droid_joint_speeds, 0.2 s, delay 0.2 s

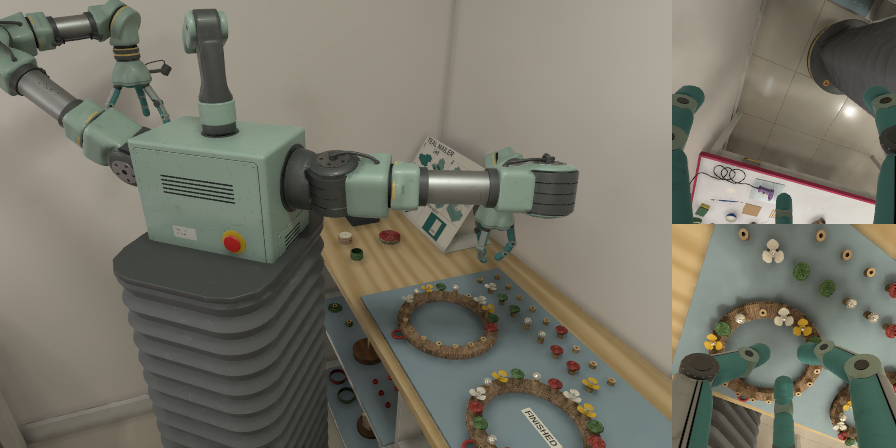R joints 101 81 -114 103 -118 91 -43, 392 -501 1016, 0 0 -100, -79 -61 0, 29, tips 0 -23 146, 19 11 146, -19 11 146. L joints 16 123 9 122 -87 115 -97, 264 398 1317, 0 0 -100, 0 -100 0, 142, tips 0 82 147, 71 -41 147, -71 -41 147. Torso joints 490. Base. Camera -695 -488 1657, 83 30 -48, 34 -94 -1

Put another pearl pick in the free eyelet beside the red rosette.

[-0.16, 0.08, -0.04, -0.22, 0.08, -0.24, -0.19, 0.87, 0.000, 0.022, -0.010, -0.033, -0.018, -0.014, 0.028, -0.015, -0.015, 0.00, 0.00, 0.01, 0.00, 0.00, 0.00, 0.00, 0.00, 0.000, 0.000, 0.000, 0.000, 0.000, 0.000, 0.000, 0.000, 0.000, 0.000, 0.000, 0.000, 0.00]
